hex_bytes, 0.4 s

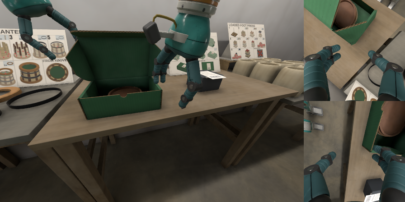R 47 107 240, -14 97 18, -45 -23 87, 89, tips 0 -54 145, 12 52 147, -12 52 147. L -274 23 357, 33 94 9, -64 30 -71, 67, tips 0 42 146, 12 -41 147, -12 -42 147. Base. Head -15 31. Camera 995, 0 52 86, 100 0 0

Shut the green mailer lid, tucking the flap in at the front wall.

48D91169682E9165BA6A08008918008007947FD8007917FD80080080080080080077E800800800800800800800800800800800800800800
